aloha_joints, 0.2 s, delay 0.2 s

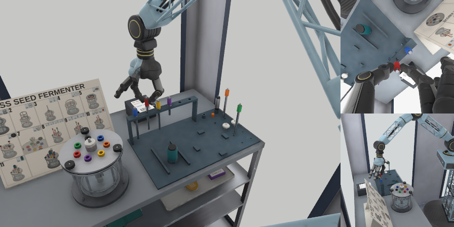R joints 0 49 30 85 -27 50 -23, 790 258 208, 2 5 -100, 49 87 5, 11, tips 0 -19 176, 30 113 166, 0 16 178, -30 113 166. Torso joints 647. Camera 2 285 690, 81 -12 -58, -16 -99 -1
[0.003, 0.862, 0.518, 1.489, -0.463, 0.874, -0.406, 0.08, 0.000, -0.019, 0.176, 0.030, 0.113, 0.166, 0.000, 0.016, 0.178, -0.030, 0.113, 0.166, 0.647]

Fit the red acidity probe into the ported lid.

[0.034, 0.779, 0.574, 1.452, -0.428, 1.001, -0.430, 0.00, 0.000, -0.006, 0.170, 0.030, 0.101, 0.174, 0.000, -0.007, 0.168, -0.030, 0.100, 0.174, 0.646]
